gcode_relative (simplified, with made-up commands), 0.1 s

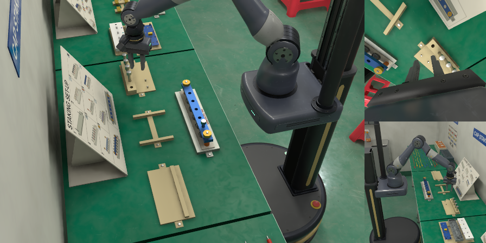R 542 -207 934, 0 1 -100, 89 -46 0, 32. Base. Camera 698 1082 1925, -18 -68 -71, -97 25 0

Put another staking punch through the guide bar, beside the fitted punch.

G91 G1 X9.0 Y-15.8 Z-5.5 A0.1 B0.1 C-1.2 S31.9
